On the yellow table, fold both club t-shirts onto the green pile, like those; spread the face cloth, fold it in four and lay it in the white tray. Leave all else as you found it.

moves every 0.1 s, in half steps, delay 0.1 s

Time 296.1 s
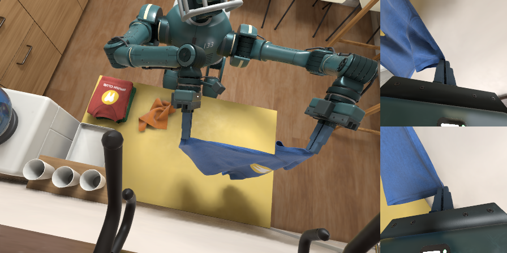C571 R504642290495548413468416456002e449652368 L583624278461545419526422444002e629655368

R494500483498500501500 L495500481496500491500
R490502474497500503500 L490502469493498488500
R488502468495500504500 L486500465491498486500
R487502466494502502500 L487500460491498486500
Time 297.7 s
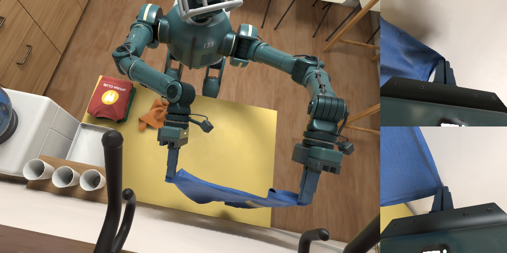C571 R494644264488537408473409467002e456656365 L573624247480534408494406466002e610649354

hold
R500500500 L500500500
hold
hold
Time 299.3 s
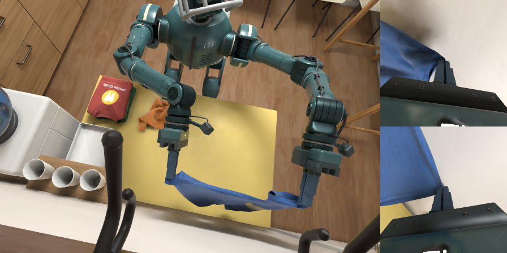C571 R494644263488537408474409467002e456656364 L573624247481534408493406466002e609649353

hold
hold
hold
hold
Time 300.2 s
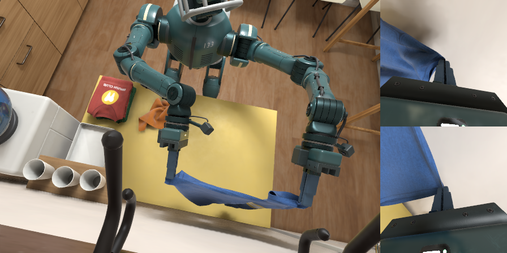C571 R494644263488537408474409467002e456656364 L573624247481534408493406466002e609649353

B489503500
B475507500
B461511500
B452513500
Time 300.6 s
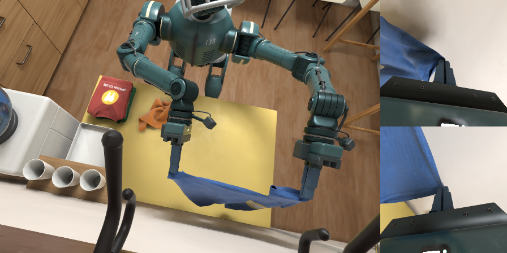C571 R497644269488537408474409467002e458657369 L576625253481535408493406466002e611649358

B448515500
B449515500
B455513499
B466509499
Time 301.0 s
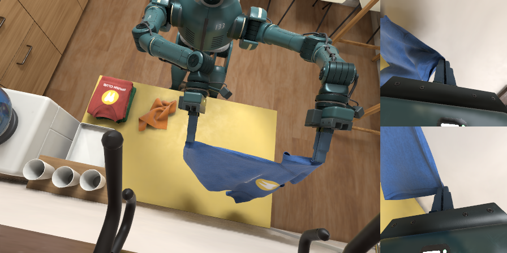C571 R509644291488536408474409468002e469656389 L587624274481534408493406466002e622649378

B482505500
R496504495
hold
hold
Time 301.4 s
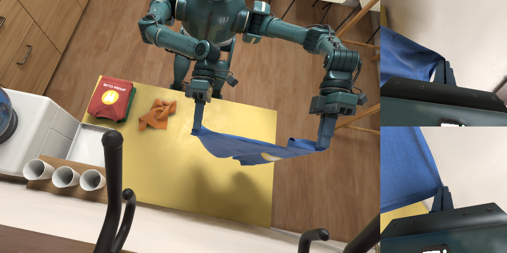C571 R512644297488536408474409468002e474656398 L591624281481534408493406466002e627649387

hold
hold
hold
hold
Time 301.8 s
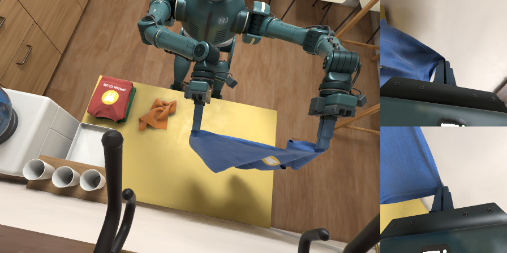C571 R512644297488537408474409467002e474656398 L590625280481534408493406466002e627649387

hold
hold
hold
hold
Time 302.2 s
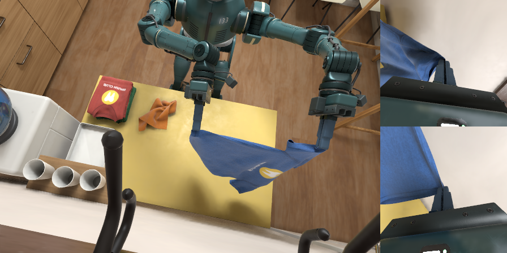C571 R512644297488537408474409467002e474656398 L590624280481534408493406466002e627649387

hold
hold
R499500513503500501500 L497500514502500499500
R497500531506500500500 L495498532506500500500
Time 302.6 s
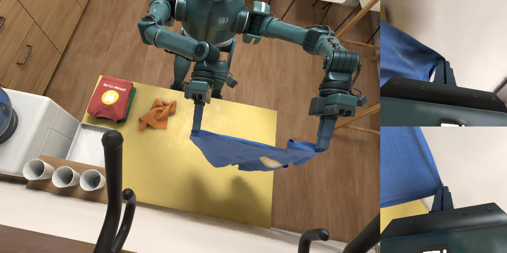C571 R512644298488537408474409467002e473656398 L590625281481535408493406466002e627649387

R493496550508498499500 L493494550511500500500
R491496561513498499500 L491494561515500501500
R494498567515498501500 L492496567515502501500
R496500568515498501500 L494498569515502501500
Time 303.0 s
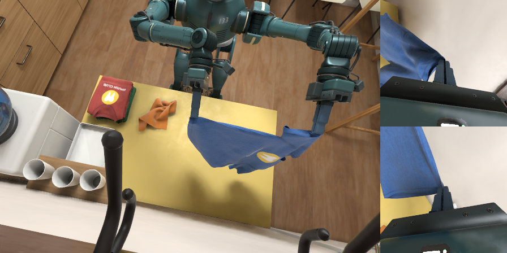C571 R510643308489544411474412460002e467655400 L588624292480542412493409458002e630648390

R497500565513498499500 L496498568515500501500e516486524
R497500565513498499500 L495498566517500500500e511484524
R498500567515498501500 L498498567517502500500e512486521
R502502568515498501500 L500498566517502500500
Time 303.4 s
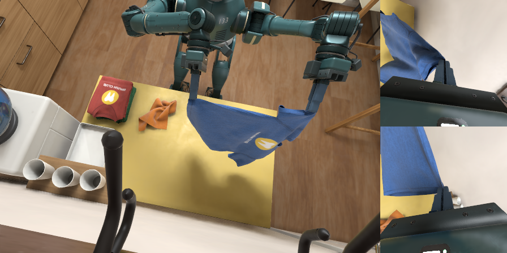C571 R509643323491552415475416451002e460652403 L587623307480552417493415448002e634645395

R504502567515498501500 L500498566515500501500
R504502565515498501500 L502500566515500501500
R506502566516496498500 L505500569517502500500
R509502567516496498500e491482516 L507500568516502498500
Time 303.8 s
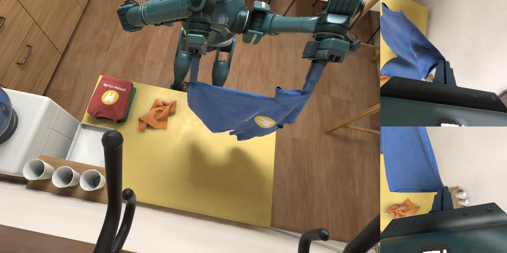C571 R511644340493563422476423440002e456649406 L588623324479563425493422437002e638643400

R509502567516498498500e489468528 L507500568516502498500
R509504569518498497500e489460534 L511500568516500498500
R511504568518498497500e488460537 L513500568516500496500
R511504567518498495500e492460540 L511500567516502496500
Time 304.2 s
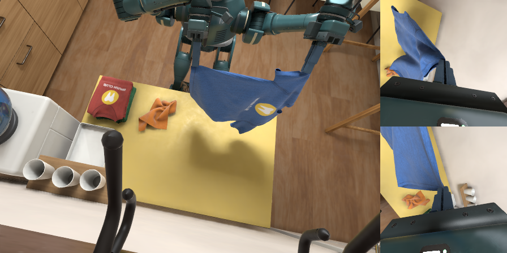C571 R512644353496571429476431432002e454644411 L590623337479570432492429430002e640642403

R512504566519498495500e492462541 L511500567516502496500
R512504566518498497500e497462542 L512500566516502496500
R514504565518498497500e499464541 L514500565516502496500
R515504567518498495500e500472534 L517502566516502496500
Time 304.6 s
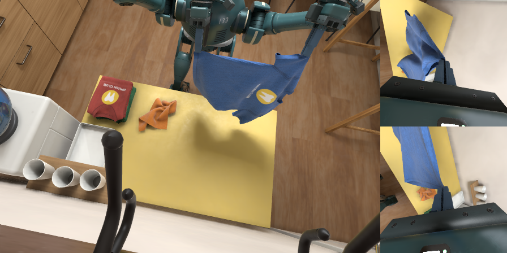C571 R515645368498579439476441423002e452635420 L592623352481578441489438422002e642641407

R518502568518498495500e502478527 L519502566516500498500e511490528
R519504566518498497500e504478528 L518502564516500498500e513484546
R515504550514498497500e504482522 L516502552514502497500e510482548
R511502534510498498500 L512500538509502496500e507486540
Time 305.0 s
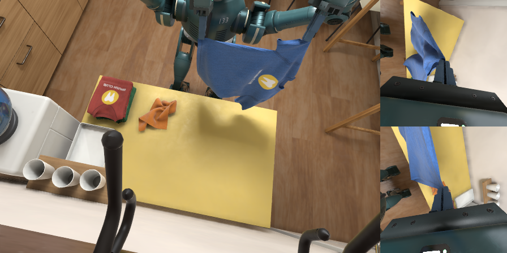C571 R519646383501587450475452416002e452629427 L596624366482585450487447416002e644639414

R505500518 L506500517e503492520
R502500506 L501500504e500498506
R500500500502500499500
hold
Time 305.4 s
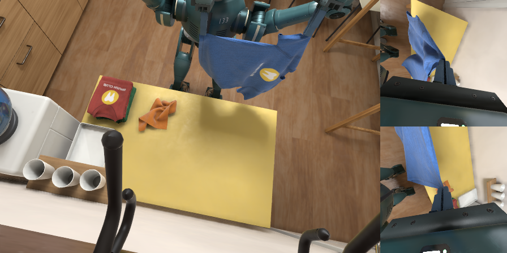C571 R520646386502588453476455414002e453628429 L597624370482586452486450415002e645637419

hold
hold
hold
hold
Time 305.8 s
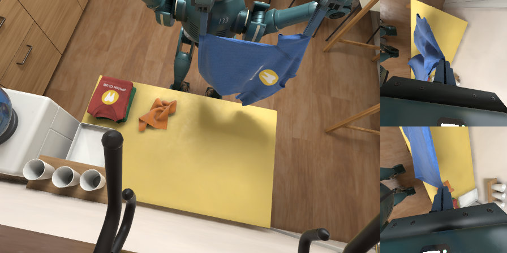C571 R520646386503588453476455414002e453628429 L597624370483586452486450415002e645637419

L499500498
hold
hold
hold
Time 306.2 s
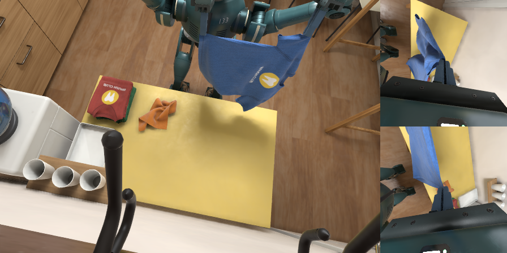C571 R520646386503588453476455414002e453628429 L597624369482586452486450415002e645637419

hold
hold
hold
hold
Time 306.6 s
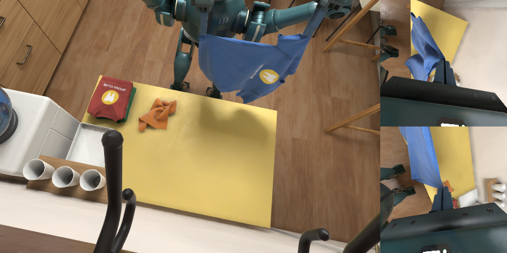C571 R520646386503588453476455414002e453628429 L597624370482586452486450415002e645637419

hold
hold
hold
hold
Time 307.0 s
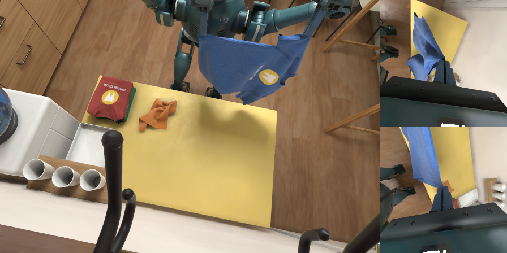C571 R520646386503588453476455414002e453628429 L597624370483586452486450415002e645637419

hold
hold
hold
hold
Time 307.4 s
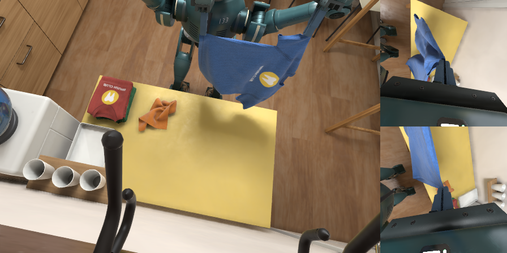C571 R520646386503588453476455414002e453628429 L597624370482586452486450415002e645637419

hold
hold
hold
hold
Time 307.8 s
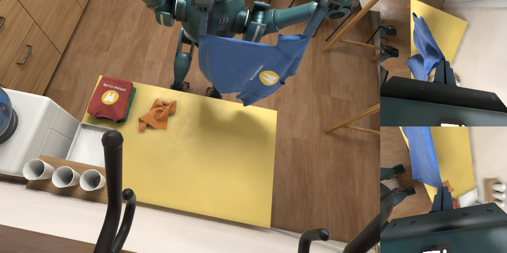C571 R520646386503588453476455414002e453628429 L597624370482586452486450415002e645637419

hold
hold
hold
hold
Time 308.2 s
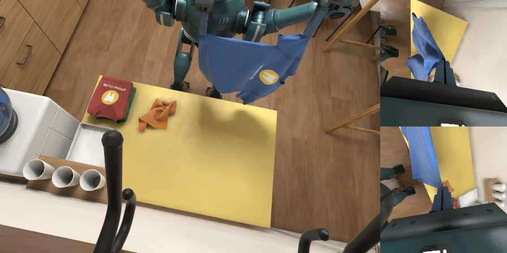C571 R520646386503588453476455414002e453628429 L597624370482586452486450415002e645637419

hold
hold
hold
hold
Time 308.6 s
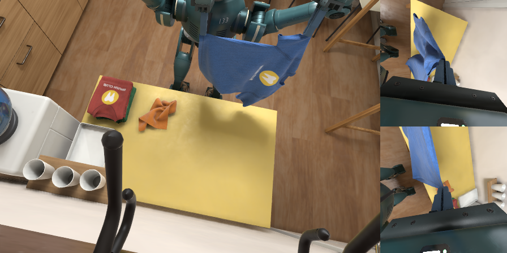C571 R520646386503588453476455414002e453628429 L597624370482586452486450415002e645637419

hold
hold
hold
R500502500502500499500 L503500514498500501500
R501504502504500499500 L506504528494500502500
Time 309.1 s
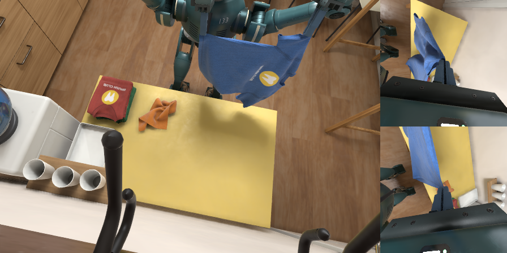C571 R520646386503589454475456414002e453628429 L597624371482586452486449415002e645638420

R501508502506498498500 L506506532493500503500
R501512502508498499500 L503504518
L500502504
hold
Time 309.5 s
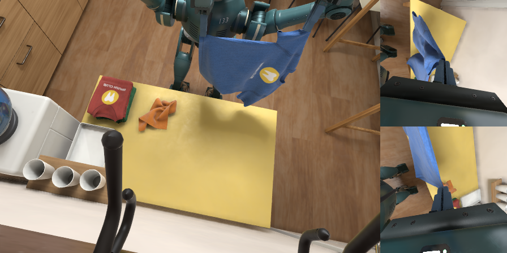C571 R520648386504590458476460412002e452629427 L598625375481584449487446417002e648640422

hold
hold
hold
hold
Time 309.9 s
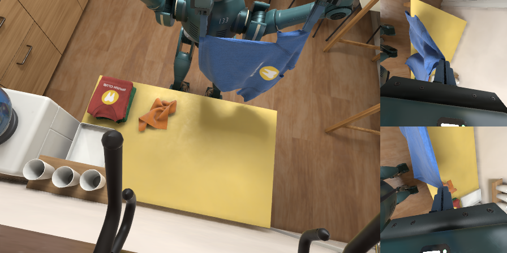C571 R520648386504591458476460412002e452629427 L598625375481584449487446417002e648640421

hold
R499502496 L499502496
R495514481498500501500 L495514476e500510478
R493526464496500500500 L491526454e498514467
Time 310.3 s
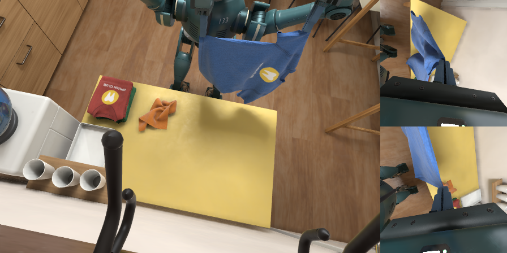C571 R520648385504590457476459412002e452629427 L598625374481584449487446417002e648640421

R491530454494502500500 L489532442502500499500
R488530453492502501500 L487532443
R489530455492500501500 L487532445
R489532455493500503500 L487534445496500501500
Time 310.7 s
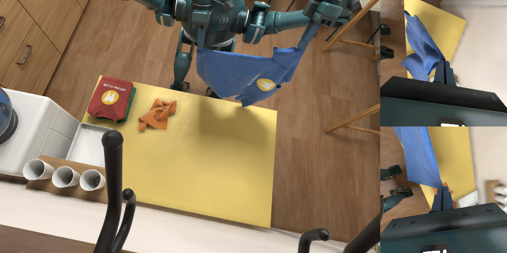C571 R518655376503588453476455414002e450633424 L595632362482584450487447416002e648643415

R490532452493502503500 L489534444
R490530452492502501500 L489534444496498501500
R488530453492500501500 L487534445494498500500e499510487
R488532453492500501500 L487536445e500510489
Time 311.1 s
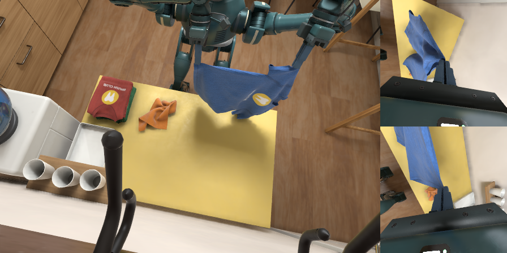C571 R515662365501585448475450417002e449637421 L593640349481583448488445417002e648646410

R491530454492502501500 L489534449496500501500e498510484
R490530452492502501500 L488534447496500501500e497512482
R490530452492500501500 L487534445494500502500e495510482
R488528451493500503500 L489534442
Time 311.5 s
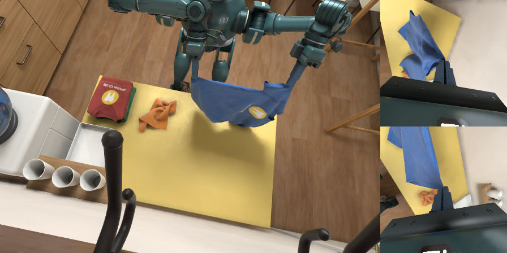C571 R513670353500582442475444421002e447642416 L590649336481581444488442419002e647649406

R488528451493502503500 L489534442496500500500
R490528450492502501500 L489532442494500500500
R490528450492500501500 L487530443494500502500
R490526450494500500500 L487528445494498502500
